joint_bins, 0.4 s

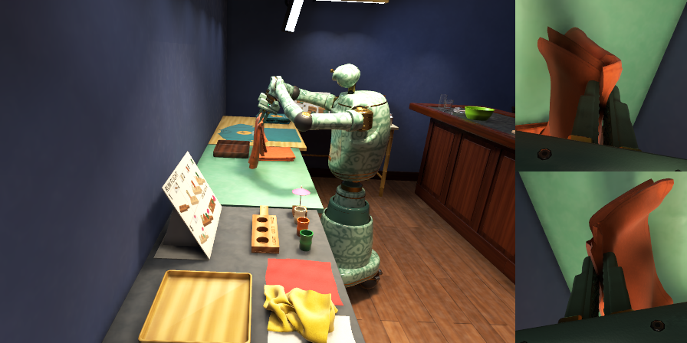R joints 107 26 -77 92 117 -118 14, 575 -108 325, 39 1 -92, -92 2 -39, 7. L joints 95 20 -61 91 118 -139 24, 574 99 321, 38 0 -93, 93 1 38, 6. Torso joints 307. Base. Camera 607 1950 691, -1 -94 -33, -100 0 4

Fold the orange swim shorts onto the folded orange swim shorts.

128 131 134 140 94 137 127 12 121 125 143 140 91 128 120 12 129 128 128 128
